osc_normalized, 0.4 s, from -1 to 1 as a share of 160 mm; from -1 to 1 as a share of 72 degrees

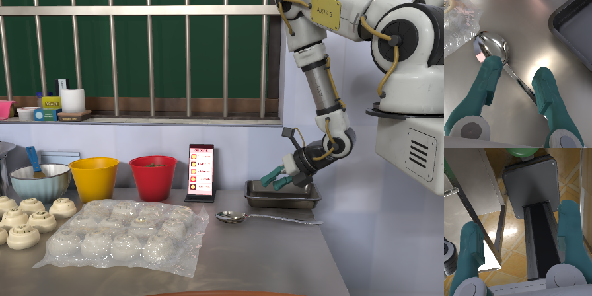R 402 21 319, 0 0 -100, 0 -100 0, 72. L 351 365 104, 37 70 -62, 61 -68 -40, 30. Camera -552 437 388, 97 6 -22, 6 -100 0

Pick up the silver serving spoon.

[0.000, 0.000, 0.000, 0.000, 0.000, 0.000, -1.00, -0.003, -0.043, -0.160, -0.031, -0.191, 0.346, 0.16]
